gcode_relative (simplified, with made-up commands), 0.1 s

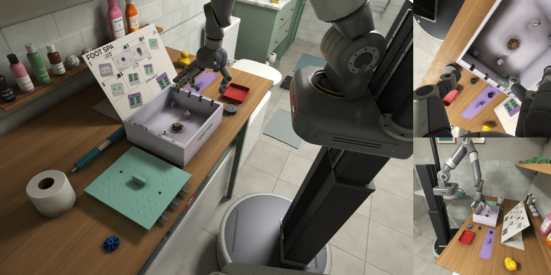R 445 -173 172, 6 2 -100, 96 29 6, 75, tips 0 -59 176, 30 124 157, 0 40 169, -30 124 157. Base. Camera 317 683 731, 10 -71 -69, -98 -19 6

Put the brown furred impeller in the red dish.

G91 G1 X14.1 Y12.8 Z1.5 A-0.1 B0.4 C2.6 S57.1
M100 (thumb) 0.0 2.5 -0.9
M100 (middle) 0.0 -2.8 -0.1
